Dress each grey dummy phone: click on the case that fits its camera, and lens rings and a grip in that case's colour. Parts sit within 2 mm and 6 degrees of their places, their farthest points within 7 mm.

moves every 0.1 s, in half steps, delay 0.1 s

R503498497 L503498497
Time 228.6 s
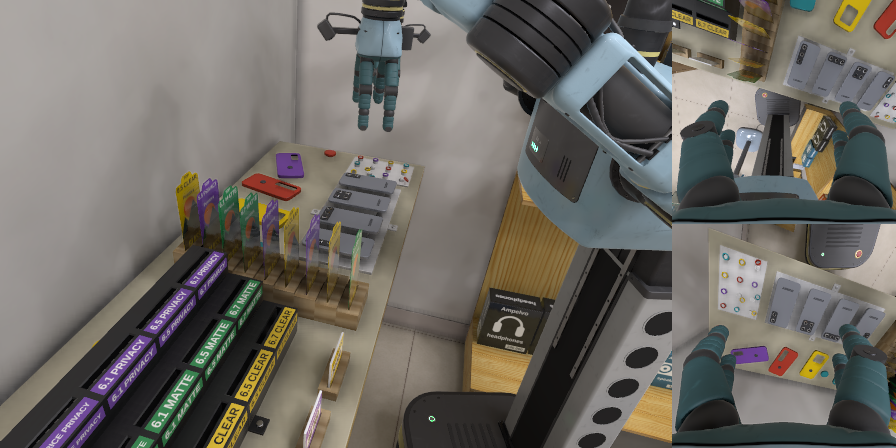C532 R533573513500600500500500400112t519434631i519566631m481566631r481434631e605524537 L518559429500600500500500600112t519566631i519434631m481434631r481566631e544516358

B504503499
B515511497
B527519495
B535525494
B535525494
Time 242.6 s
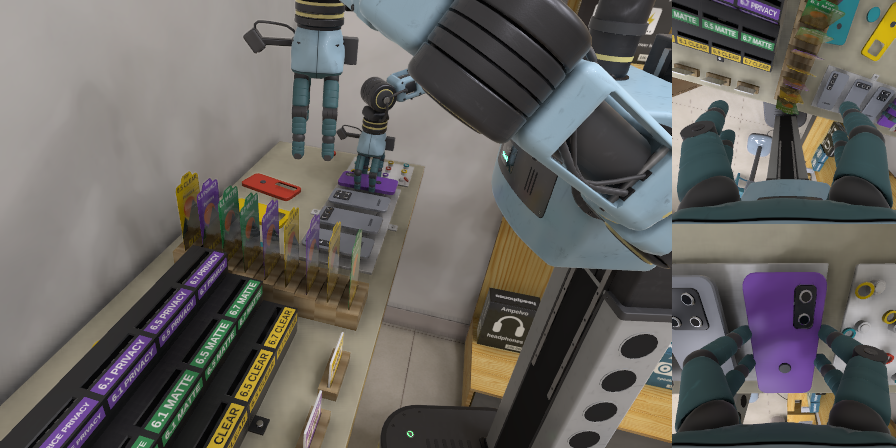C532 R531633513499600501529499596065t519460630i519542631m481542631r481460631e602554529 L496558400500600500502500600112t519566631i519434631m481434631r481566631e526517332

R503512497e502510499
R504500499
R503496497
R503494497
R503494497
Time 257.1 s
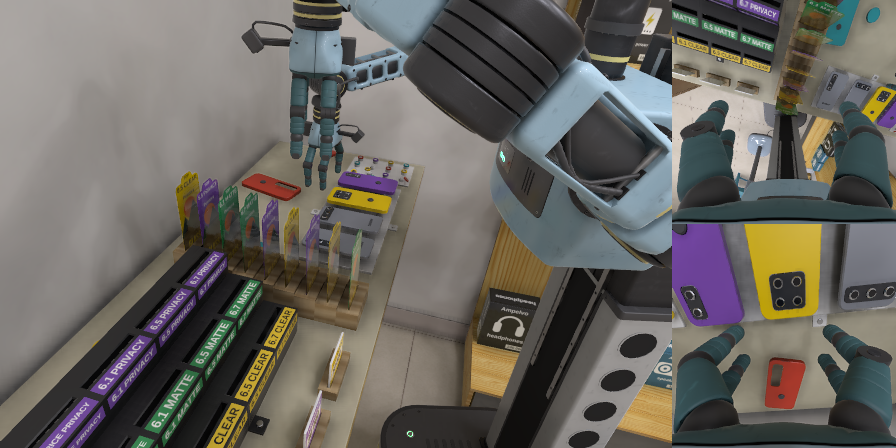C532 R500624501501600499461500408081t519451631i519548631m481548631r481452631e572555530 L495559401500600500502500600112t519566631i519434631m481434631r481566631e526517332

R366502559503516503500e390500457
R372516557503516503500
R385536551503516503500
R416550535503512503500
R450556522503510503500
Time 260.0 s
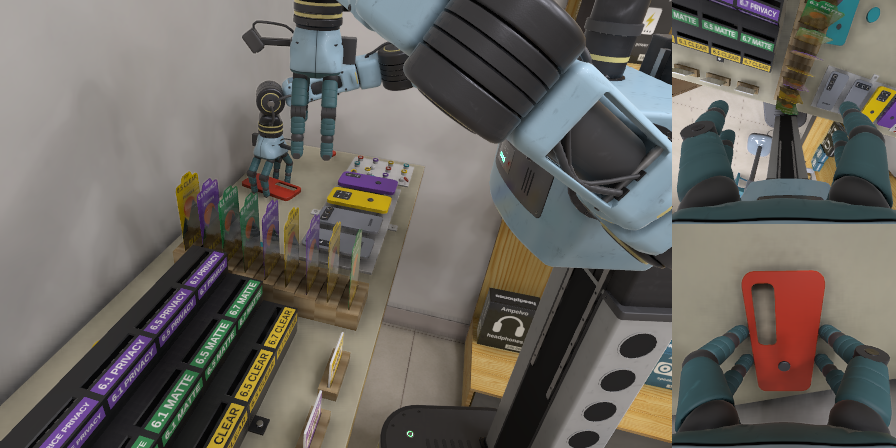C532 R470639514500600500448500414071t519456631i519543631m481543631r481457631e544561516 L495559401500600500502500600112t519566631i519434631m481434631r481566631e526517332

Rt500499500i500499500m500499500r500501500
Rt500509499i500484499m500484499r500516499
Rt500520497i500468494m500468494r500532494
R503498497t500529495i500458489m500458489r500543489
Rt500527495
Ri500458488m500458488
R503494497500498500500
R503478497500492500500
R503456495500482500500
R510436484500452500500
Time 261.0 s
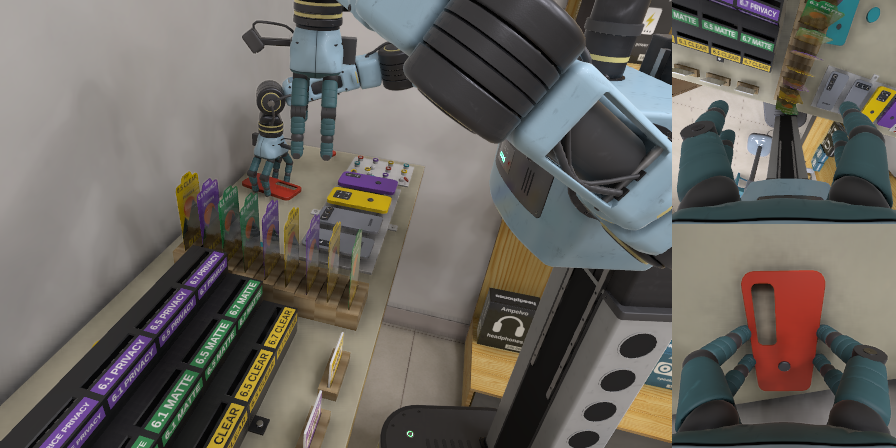C532 R470639514500600500449500414065t519459631i519541631m481541631r481459631e544561516 L495559401500600500502500600112t519566631i519434631m481434631r481566631e526517332

R519426470500424500500
R531432450500402500500
R539446435500392500500
R546464421500386500500
R551478415500384500500
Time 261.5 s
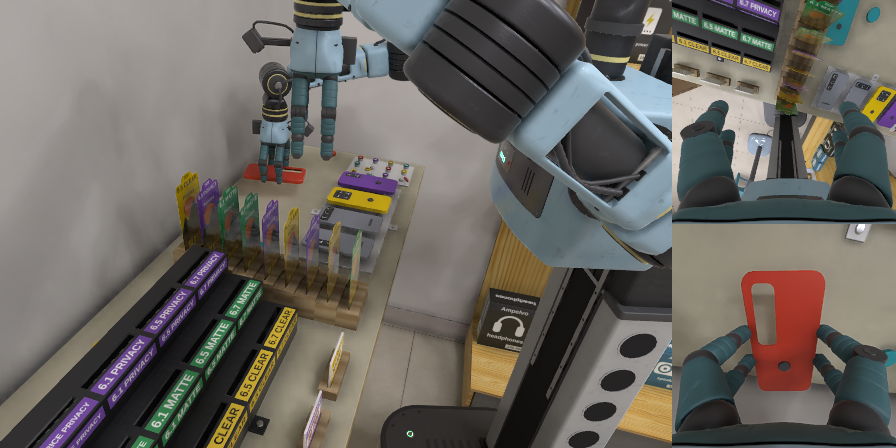C532 R474626508500600500496500400065t519459631i519541631m481541631r481459631e548557520 L495558401500600500502500600112t519566631i519434631m481434631r481566631e526517332

R552490411500384500500e518488511
R554496409502384499500e511490507
R555498408500386497500
R555498408500386497500
R555500411499386498500
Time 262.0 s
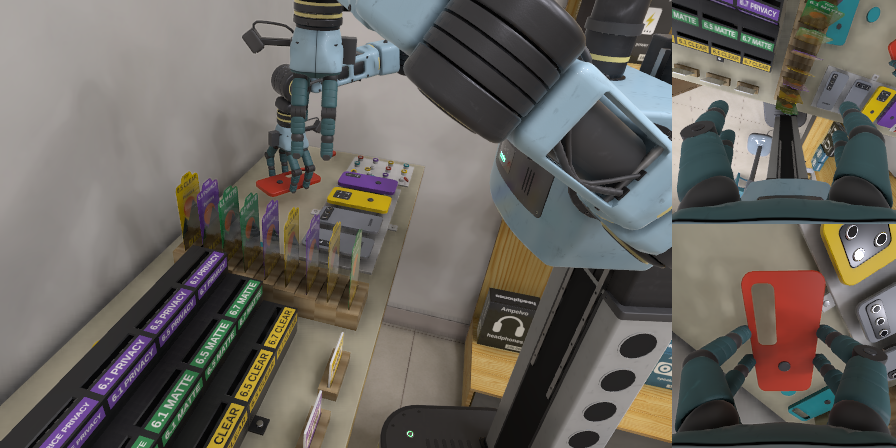C532 R482624493499600501562501422065t519459631i519541631m481541631r481459631e552555523 L495558401500600500502500600112t519566631i519434631m481434631r481566631e526517332

R555500411499386498500
R555500411499386498500
R555498411499386498500
R555498411499384498500
R554498409500384500500e472496482
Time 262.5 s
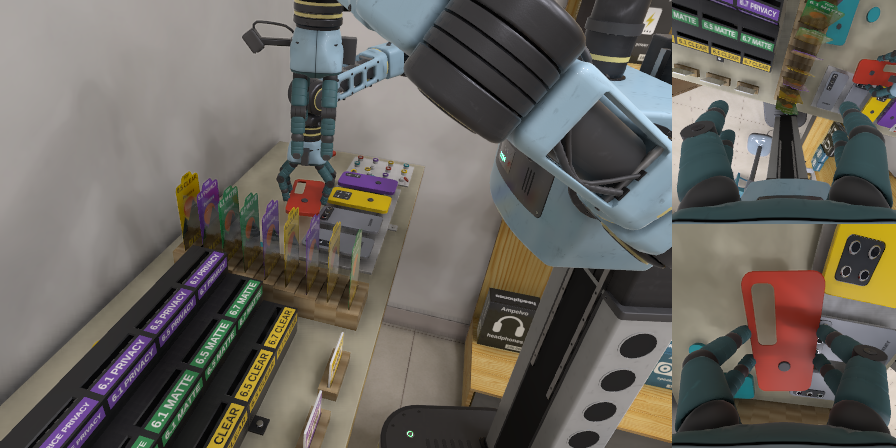C532 R494624473499600500600501497065t519459631i519541631m481541631r481459631e551555522 L495559401500600500502500600112t519566631i519434631m481434631r481566631e526517332

R554500412500386500500
R554500412500386500500
R554502412499386498500
R552504413499388498500
R547514426499404498500
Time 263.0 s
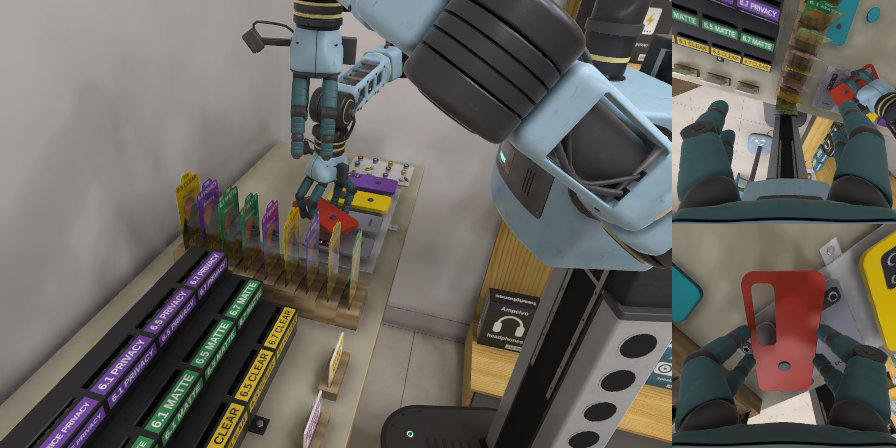C532 R504624456499600500572500569065t519459631i519541631m481541631r481459631e546555518 L495559401500600500502500600112t519566631i519434631m481434631r481566631e526517332

R539520441500426500500
R526518462500454500500
R514510480500476500500
hold
hold
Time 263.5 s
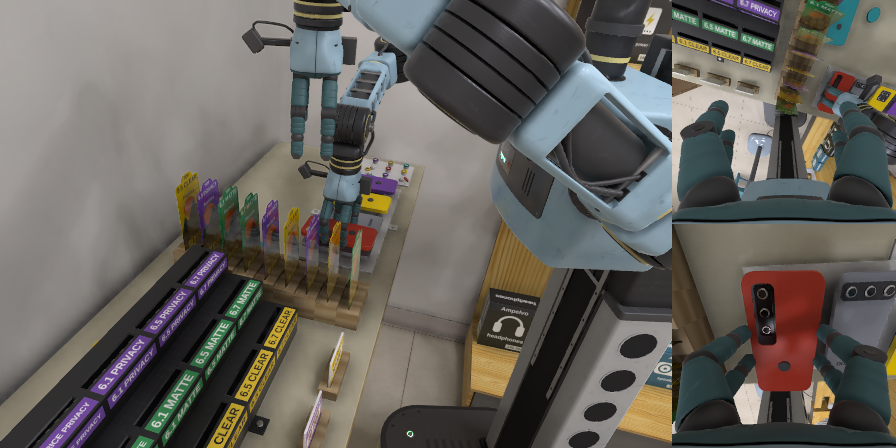C532 R511627445500600500531500595065t519459631i519541631m481541631r481459631e540557514 L495559400500600500502500600112t519566631i519434631m481434631r481566631e526517332

hold
hold
R500508497i500457487m500457487r500542488
R499516498
R499520498
R500520497
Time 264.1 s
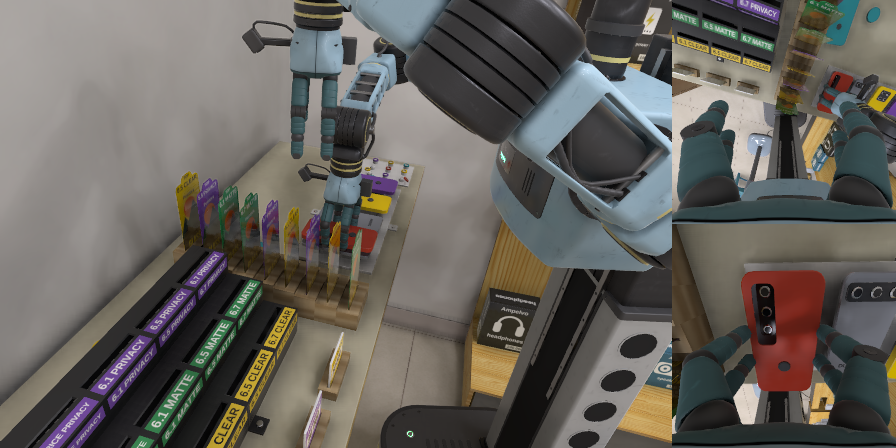C532 R511628445500600500530500595065t519459631i519541631m481541631r481459631e540557513 L495559400500600500502500600112t519566631i519434631m481434631r481566631e526517332

R502518499
R502518499
R502520499
R502524499
R502524499e496506495
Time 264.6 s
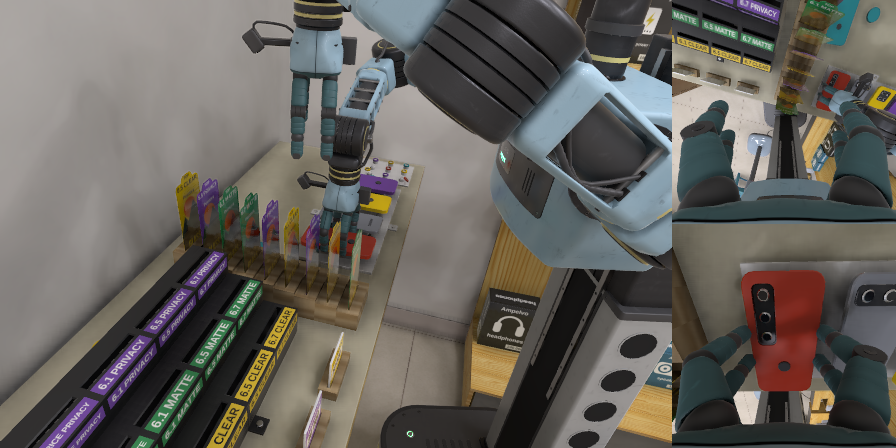C532 R511632444500600500530500595065t519459631i519541631m481541631r481459631e539559513 L495559400500600500502500600112t519566631i519434631m481434631r481566631e526517332

R502528499e494506492
hold
R503524500
R503512500
R503502500
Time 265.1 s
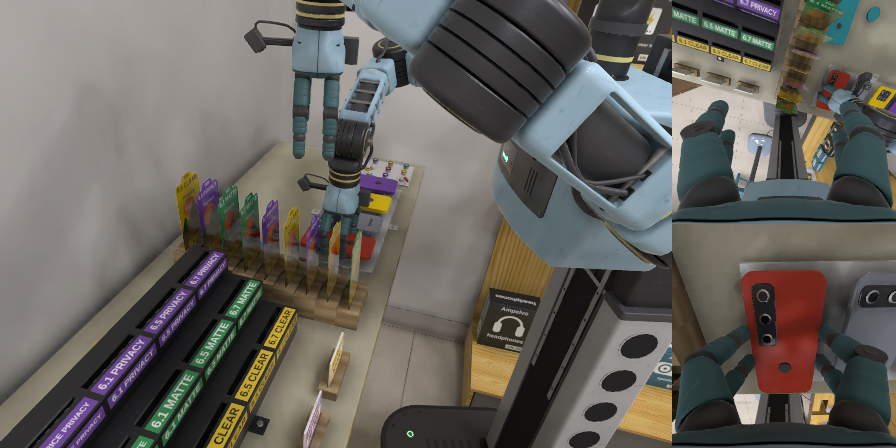C532 R510633444499600500530500595065t519460630i519541631m481541631r481460631e539559512 L496558400500600500502500600112t519566631i519434631m481434631r481566631e526517332

R503498500
R503496500
R503496500
hold
hold
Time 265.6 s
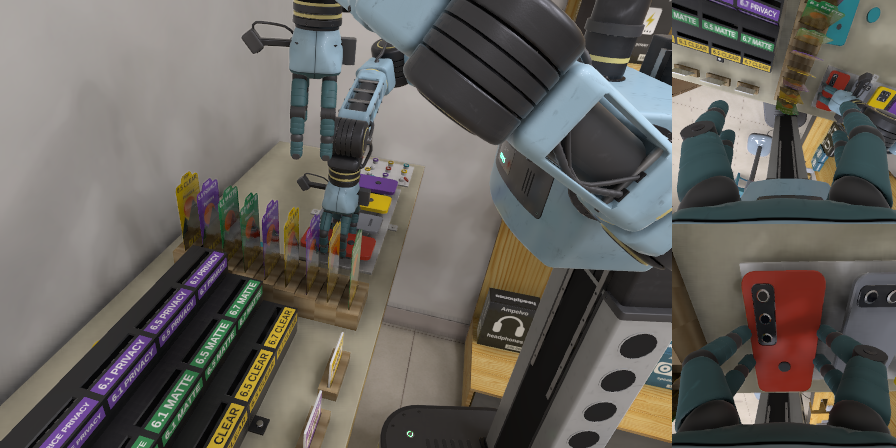C532 R510633444500600500530500595065t519460631i519541631m481541631r481460631e539559513 L495559400500600500502500600112t519566631i519434631m481434631r481566631e526517332

hold
hold
R502494499
R502492499
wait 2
Rt500520497i500467493m500467493r500533493
Rt500507499i500488499m500488499r500511499
R500476500t500499500i500501500m500501500r500499500
R493456501t500497500i500503500m500503500r500497500
R460448505500498500500t500495500i500505500m500505500r500496500
R422456514500494500500t500493500i500507500m500507500r500493500
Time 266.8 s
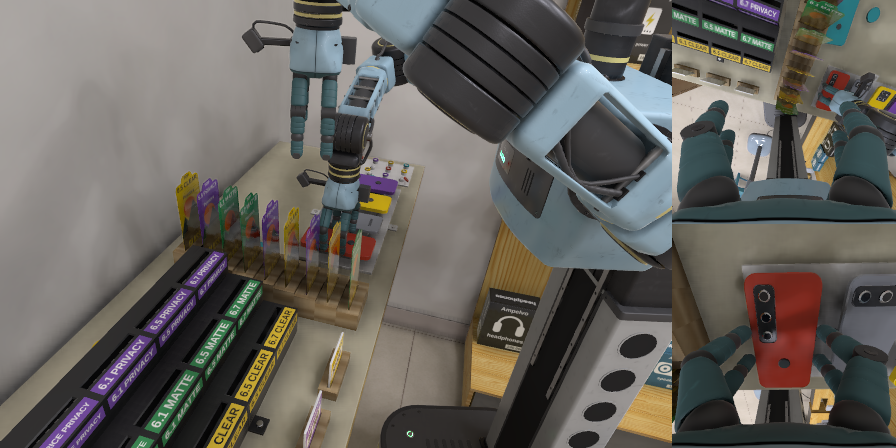C532 R510630445500600500530500595067t519458630i519542631m481542631r481458631e539557513 L495558401500600500502500600112t519566631i519434631m481434631r481566631e526517332

R388470520500492500500
R368482524500490500500t500497501
R360490524500490500500e457496453
R358496524500490500500e452496444
R356500526500490503500
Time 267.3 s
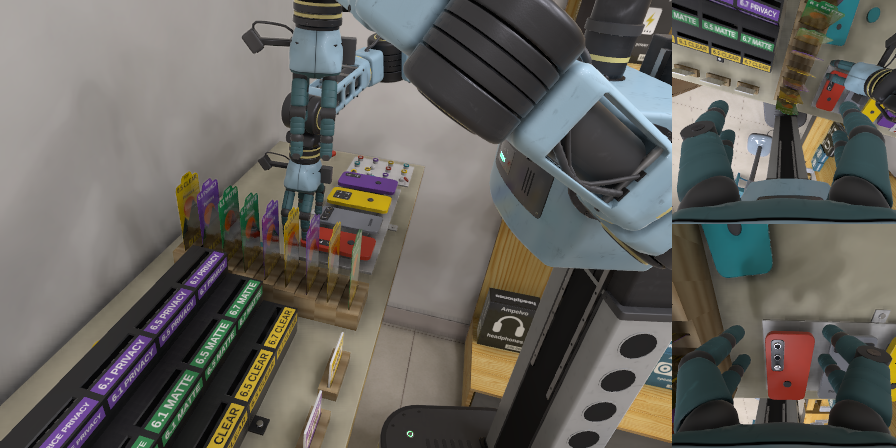C532 R489624448501600500525500597081t519451631i519548631m481548631r481452631e535555508 L495559400500600500502500600112t519566631i519434631m481434631r481566631e526517332

R358504524500490503500
R363518525500490503500
R379536522501492504500
R414552516501492504500
R448558510
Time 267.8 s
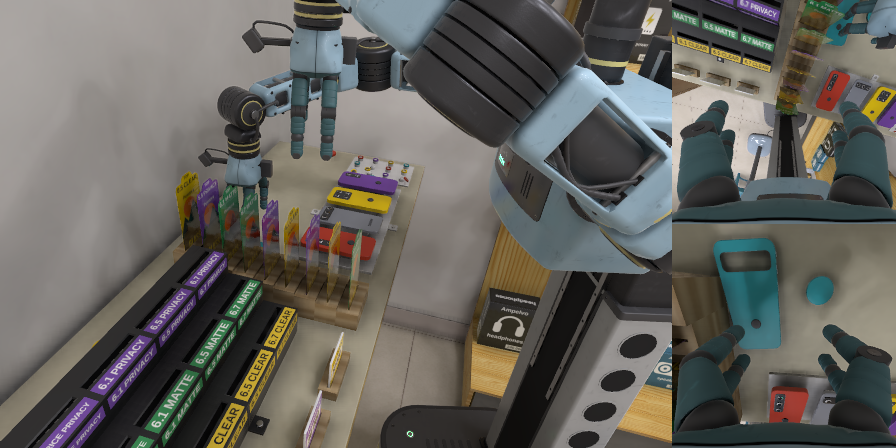C532 R461626453502600499519500598081t519451631i519548631m481548631r481452631e525557494 L495558400500600500502500600112t519566631i519434631m481434631r481566631e526518332

R475544505
R491526502
R500512500
hold
hold
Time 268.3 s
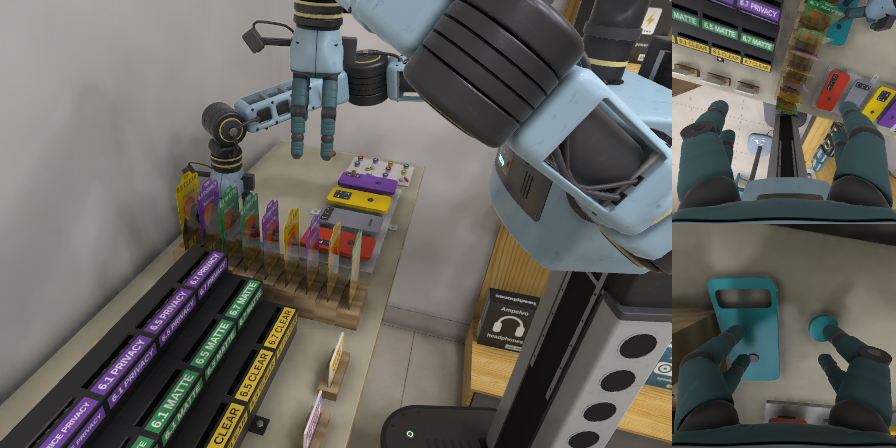C532 R454634454500600500516500599081t519451631i519548631m481548631r481452631e522562487 L495558400500600500502500600112t519566631i519434631m481434631r481566631e526518332

hold
R502502499509500498500
R502504499516500497500
R503510497
R503512497
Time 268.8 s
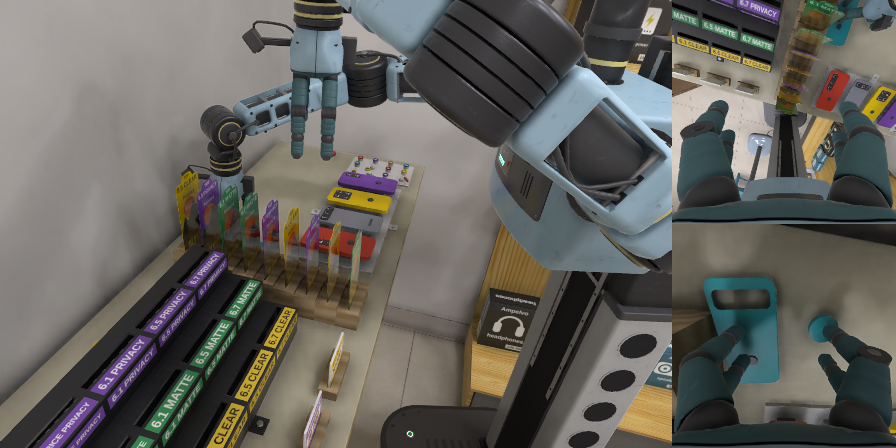C532 R454635455501600504516495599081t519451631i519548631m481548631r481452631e521562485 L495559400500600500502500600112t519566631i519434631m481434631r481566631e526518332

R508512501
R515506505
R528504511
R539504514t500501500
R548504519
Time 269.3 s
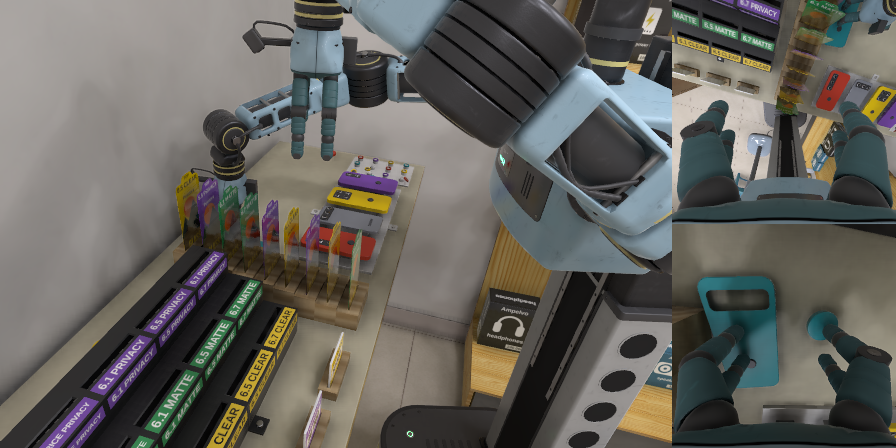C532 R457636455501600506516494598082t519450631i519548631m481548631r481451631e522562486 L495558400500600500502500600112t519566631i519434631m481434631r481566631e526518332

R554502523t500502500
R555502524
R554502523
R544502518
R534502513
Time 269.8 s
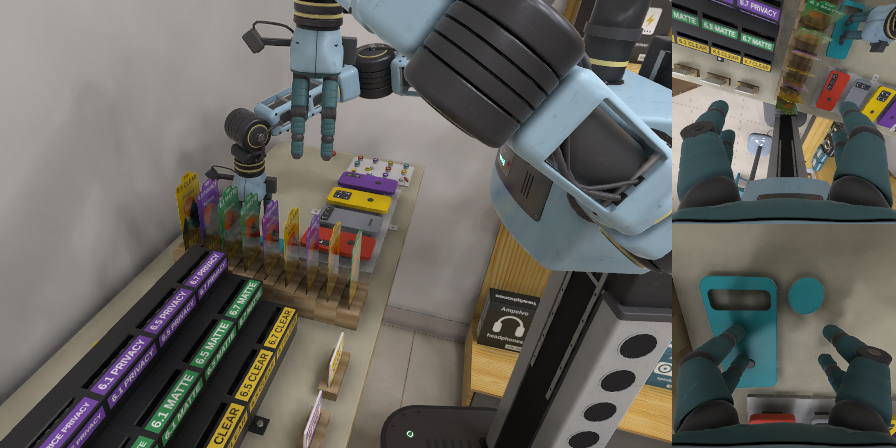C532 R465636459500600506516494598081t519451631i519548631m481548631r481451631e527561497 L495559400500600500502500600112t519566631i519434631m481434631r481566631e526518332

R522496507r500502501
R511490501
R504488480
R499486459
R497490442493500501500r500499500
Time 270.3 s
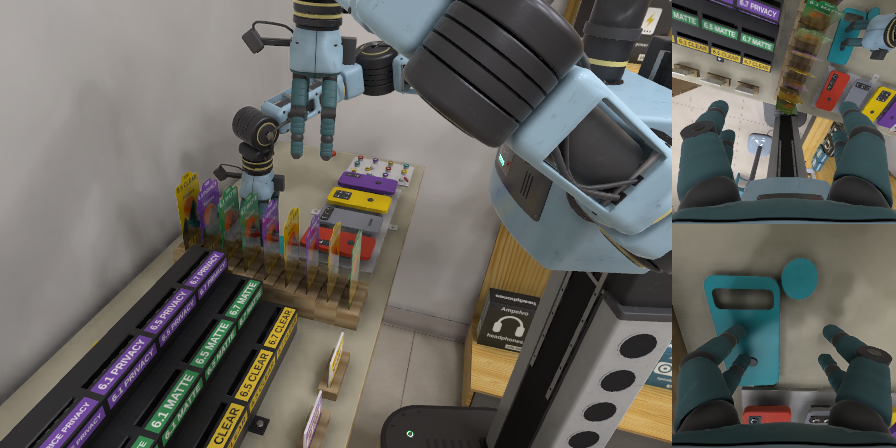C532 R469635459501600507516493598080t519452631i519548631m481548631r481452632e528560500 L495559401500600500502500600112t519566631i519434631m481434631r481566631e526518332

R496492437487500503500t500499500
R499496453487500503500
hold
hold
hold
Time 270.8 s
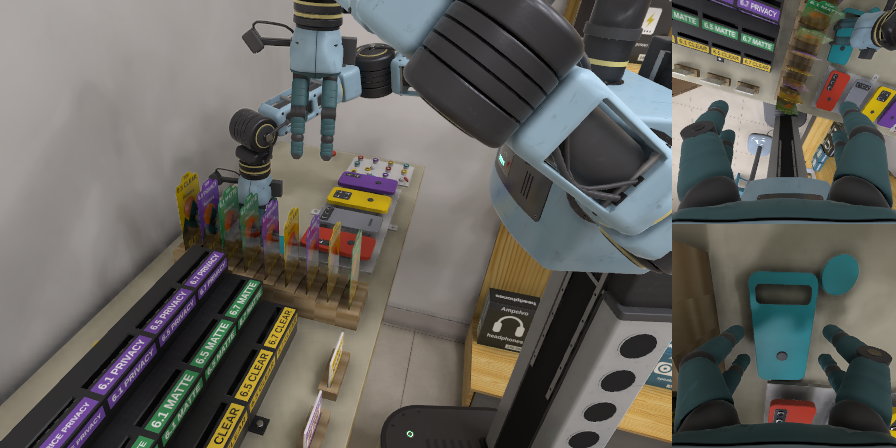C532 R468634450500600501516499599081t519451631i519548631m481548631r481452632e527560497 L495558400500600500502500600112t519566631i519434631m481434631r481566631e526518332

hold
R500506497499504498500t500499500i500501500m500501500r500499499
R500514497499508498500
R500522497
R502522499500506500500
R502518499
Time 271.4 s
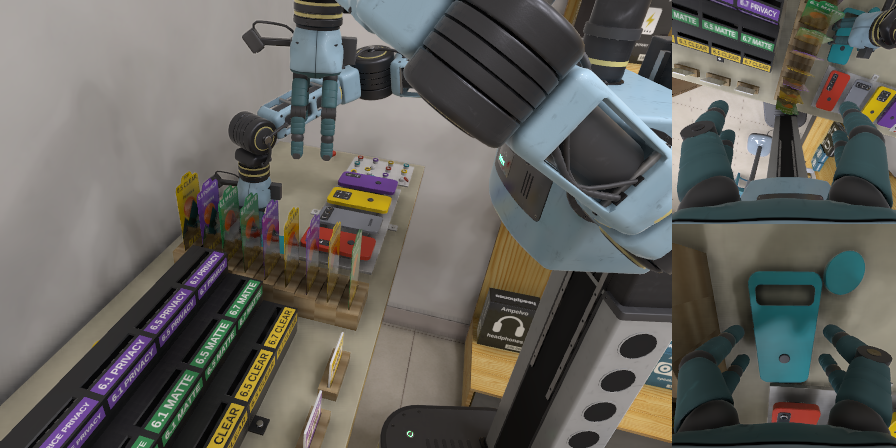C532 R468635450500600500519500598082t519451631i519549631m481549631r481451631e526562496 L495558400500600500502500600112t519566631i519434631m481434631r481566631e526518332

R503512500
hold
hold
hold
R502500499
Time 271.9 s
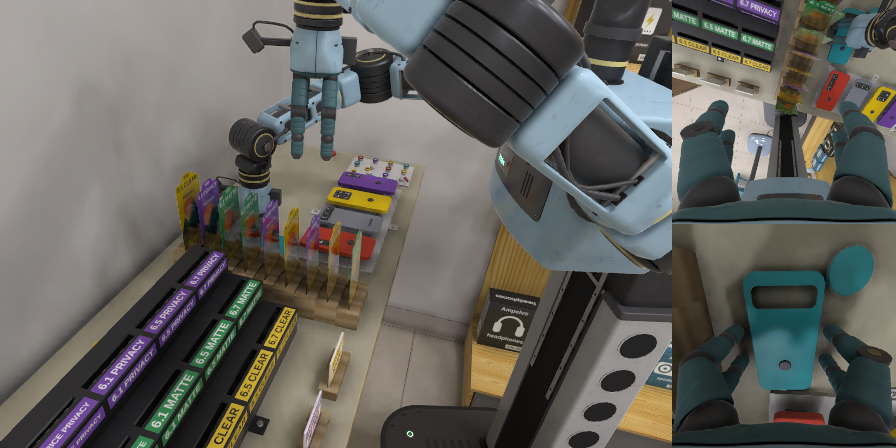C532 R468639450500600500521500598082t519451631i519549631m481549631r481451631e526563496 L495558400500600500502500600112t519566631i519434631m481434631r481566631e526518332

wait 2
R502500499t500505500i500495500m500495500r500506500
hold
Rt500505500i500495500m500495500r500506500
R503500500t500505500i500495500m500495500r500506500
Rt500505500i500495500m500495500r500506500
Rt500505500i500495500m500495500r500506500
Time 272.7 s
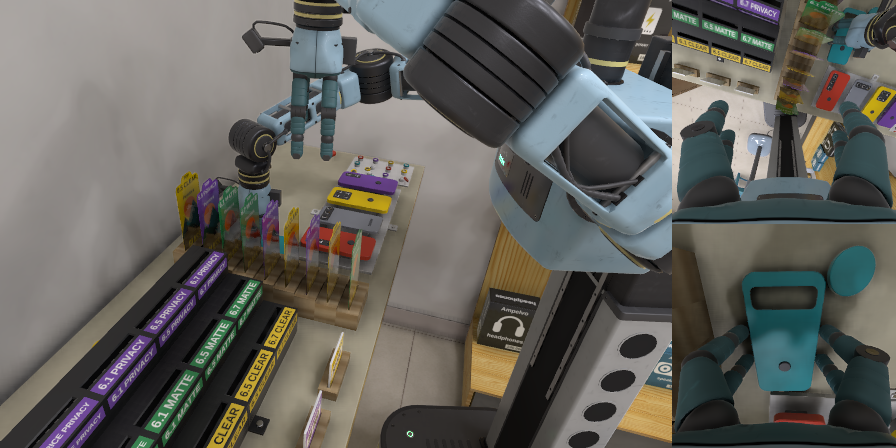C532 R468639450500600500520500598072t519456631i519544631m481544631r481457631e526563495 L495559400500600500502500600112t519566631i519434631m481434631r481566631e526518332

Rt500505500i500492500m500492500r500508500
R502500499t500515498i500476497m500476497r500524497
Rt500525496i500461491m500461491r500538491
Rt500527494i500457488m500457488r500542488
Rt500526495
hold
R502496499
R502480499
R506458500
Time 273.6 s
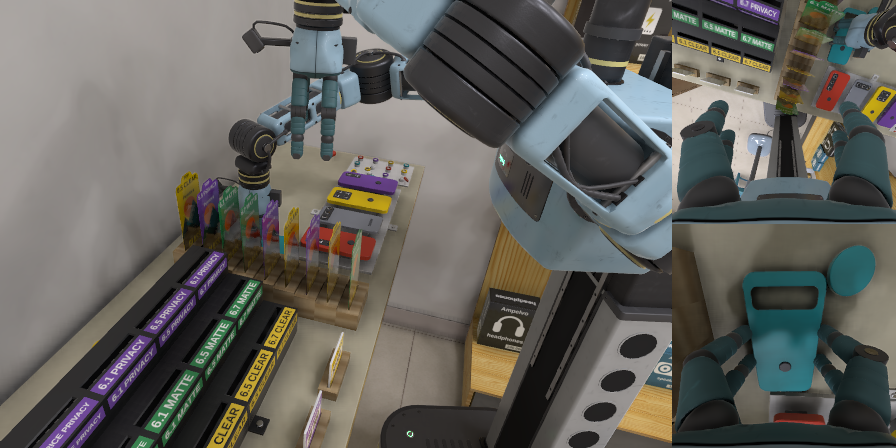C532 R468639450500600500520500598065t519460630i519542631m481542631r481460631e526563495 L495559400500600500502500600112t519566631i519434631m481434631r481566631e526518332

R522434507500502500500
R544418515500504500500
R576426524
R602444534500506500500
R622466541502506499500e569476583
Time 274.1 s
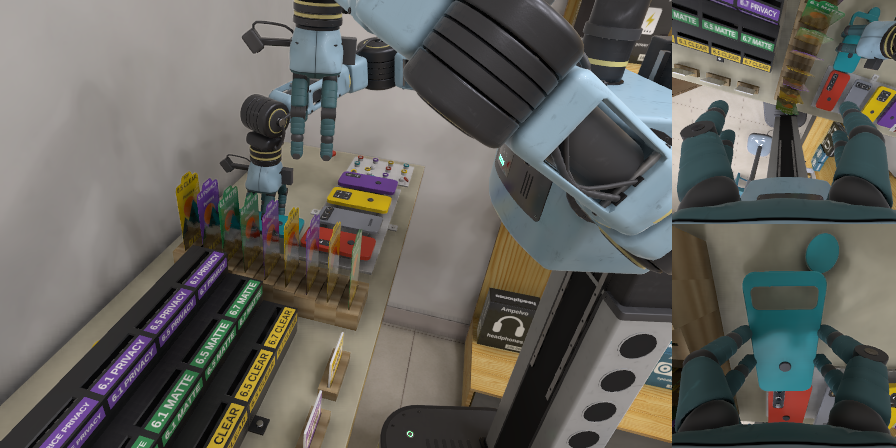C532 R473628452500600500522500598065t519460630i519542631m481542631r481460631e530558502 L495559400500600500502500600112t519566631i519434631m481434631r481566631e526518332

R630482544500506497500
R634492546500506497500
R636498545500506497500
R633502544500506497500
R624506541500506497500
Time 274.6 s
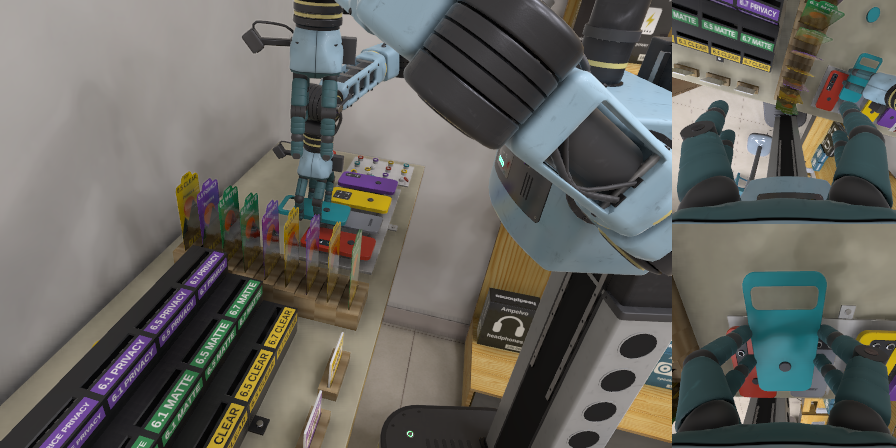C532 R500624461499600500526500597065t519460630i519542631m481542631r481460631e546555519 L495558401500600500502500600112t519566631i519434631m481434631r481566631e526519332

R604514532500506497500
R578520523
R547518512
hold
hold
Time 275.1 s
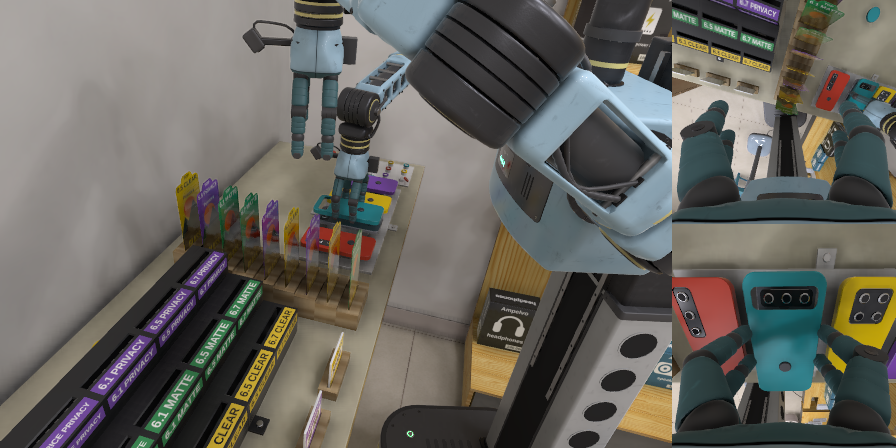C532 R517626467500600500529500596065t519460630i519542631m481542631r481460631e562556527 L495558401500600500502500600112t519566631i519434631m481434631r481566631e526519332

hold
hold
R504508499e496490498 Le496490498
R504518499t500526495i500456487m500456487r500542487
R503522497
R503522497
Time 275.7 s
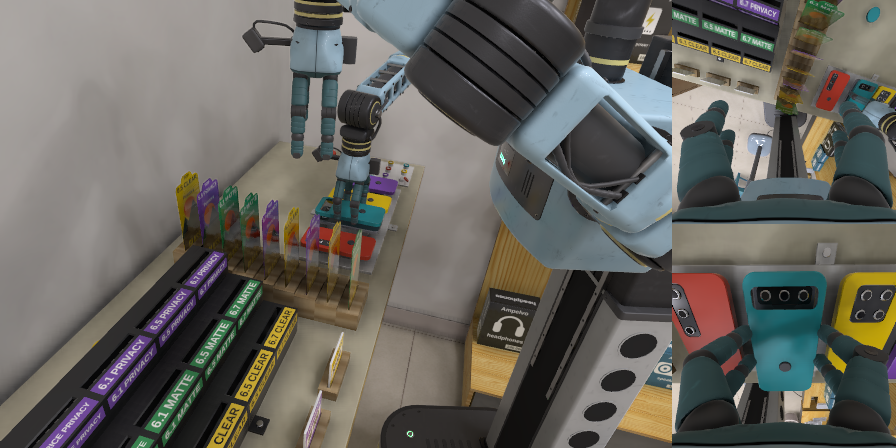C532 R517628467500600500529500596065t519460630i519542631m481542631r481460631e562556527 L495558401500600500502500600112t519566631i519434631m481434631r481566631e526517332

R502518499
R502518499
R502520499
R502522499
R503522500
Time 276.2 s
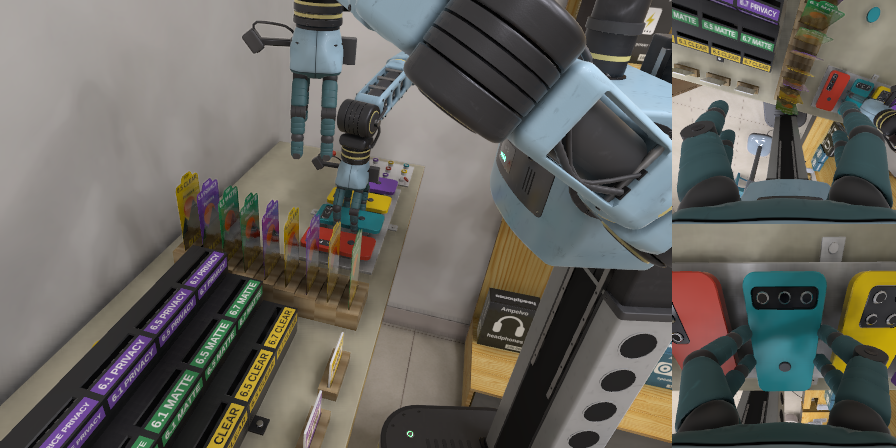C532 R517632467500600500529500596065t519460630i519542631m481542631r481460631e561557527 L495559400500600500502500600112t519566631i519434631m481434631r481566631e526517332

R503526500
R503526500
R503522500
R503512500
R503500500
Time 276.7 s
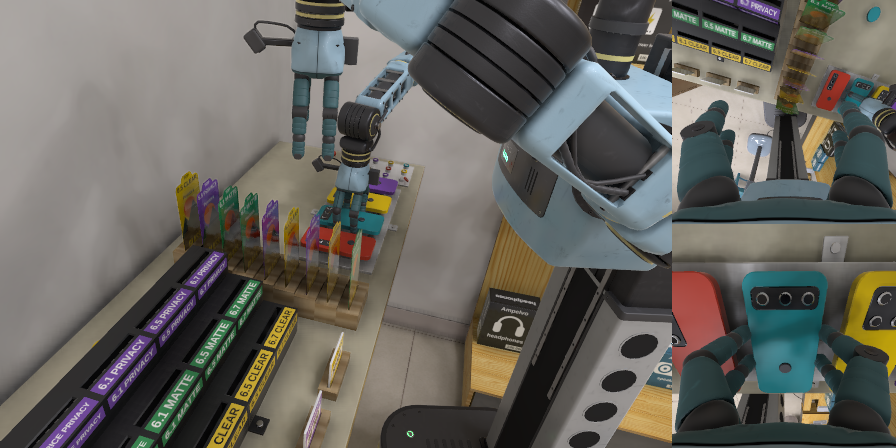C532 R517633467500600500529500596065t519461630i519542631m481542631r481460631e561557526 L496558400500600500502500600112t519566631i519434631m481434631r481566631e526517332

R503496500
R503494500
hold
R503494500
hold
hold
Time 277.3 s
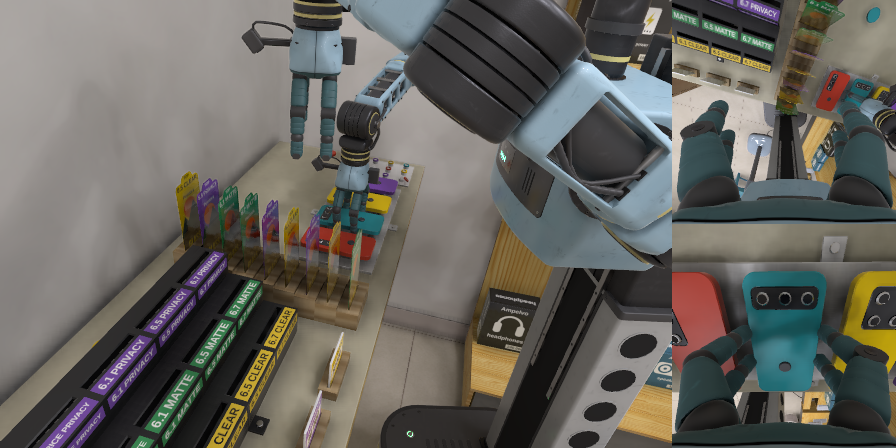C532 R517633467500600500529500596065t519460630i519542631m481542631r481460631e561557527 L495559400500600500502500600112t519566631i519434631m481434631r481566631e526517332

R503498500t500521497i500466493m500466493r500533493
Rt500507499i500488499m500488499r500512499
R503486500t500499500i500501500m500501500r500499500
R502474499t500497500i500503500m500503500r500497500
R502460499t500496500i500505500m500505500r500496500
R503452497t500494500i500507500m500507500r500494500
R503464497i500504500m500504500r500495500
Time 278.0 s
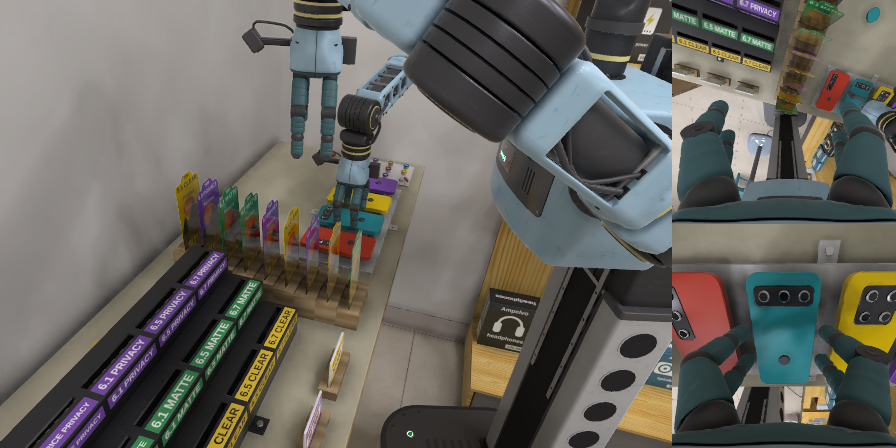C532 R517629468500600500529500596073t519456630i519545631m481545631r481456631e562556527 L495558401500600500502500600112t519566631i519434631m481434631r481566631e526517332

Rt500497501r500497500
hold
Ri500499500
R502498499
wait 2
Rt500498501i500503501m500502501r500497501
Rt500492501i500509501m500508501r500491501
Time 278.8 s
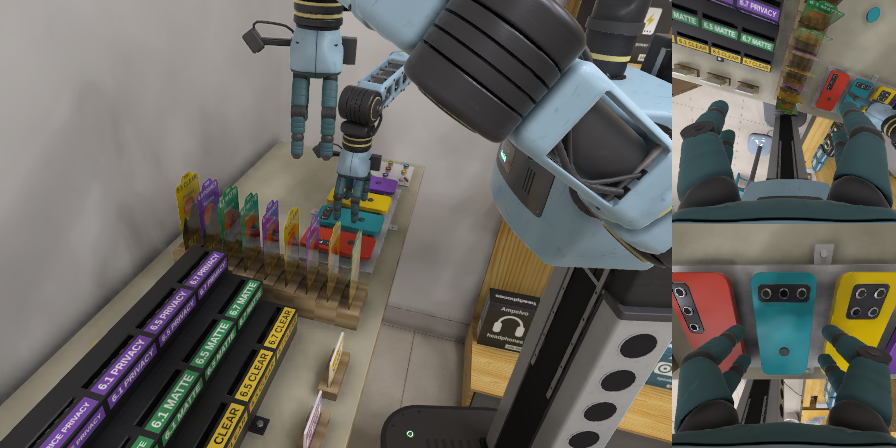C532 R518625467500600500529500596079t519452631i519548631m481548631r481453631e562555527 L495558401500600500502500600112t519566631i519434631m481434631r481566631e526517332

Rt500486501i500515501m500514501r500485501
Rt500486500i500515500m500516500r500484500
Rt500490499i500511499r500489499
Rm500506499
hold
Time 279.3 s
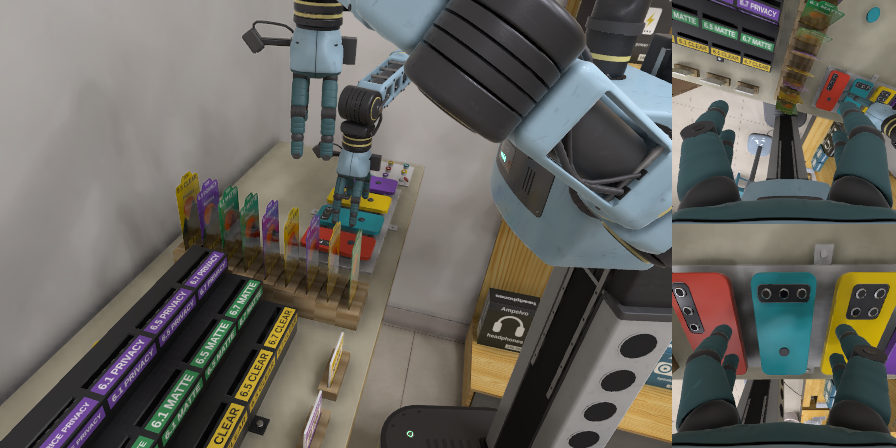C532 R517625467500600500529500596111t519436632i519564632m481564632r481436632e562555527 L495558401500600500502500600112t519566631i519434631m481434631r481566631e526517332

hold
R506500510t500505500i500494500m500494500r500506500
R514500525t500511500i500488500m500488500r500512500
R525500545499494498500r500512500
R532500559499488498500t500510499i500489499m500489499r500511499
R538502573499482496500t500510499i500489499m500490499r500511499
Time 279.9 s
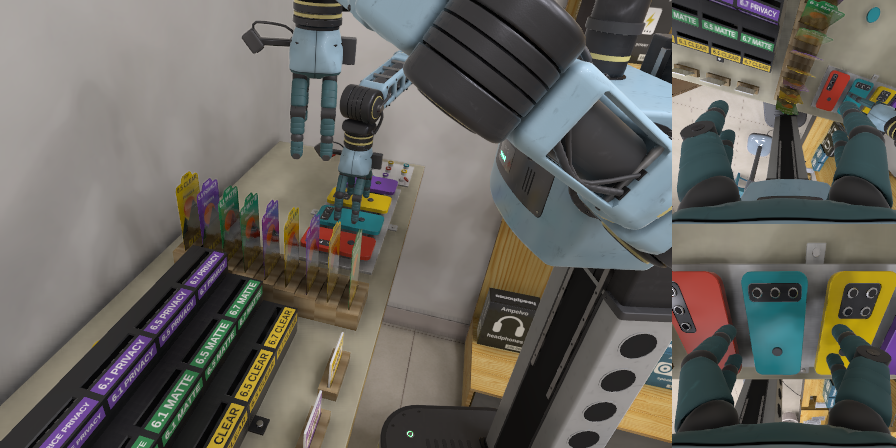C532 R519625471500600500528500596096t519444632i519556632m481557632r481444632e567555529 L495559400500600500502500600112t519566631i519434631m481434631r481566631e526517332

R543502581500478494500t500510499i500489497m500489498r500511497
R544502586500476494500t500512491i500488490m500488491r500512490
R545502590500474494500t500514486i500484485m500485486r500516485
R545502590500474494500t500516483i500484484m500484483r500515484e591498496
R547502592500474494500t499512487i500487487m500487486r500512487e586500493
